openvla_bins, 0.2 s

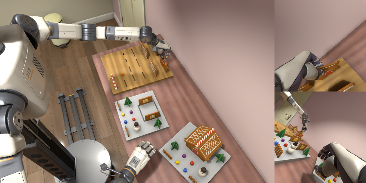R 36 269 988, 43 -3 90, 38 -90 -21, 30, tips 15 24 124, 21 69 126, 4 69 125, -12 70 122, -27 72 109. L 166 -215 1331, 7 59 81, -96 26 -10, 1, tips 16 -39 125, 22 -56 125, 4 -55 124, -10 -40 66, -21 -39 59. Base. Camera 1070, -7 -58 -81

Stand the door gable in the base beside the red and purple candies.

128 128 128 128 128 128 80 128 128 128 128 128 128 128 128 128 128 128 128 128 128 128 128 126 125 128 128 128 0 126 129 128 128 128 128 128 128 128 128 128 128 128 128 128 128 128 128
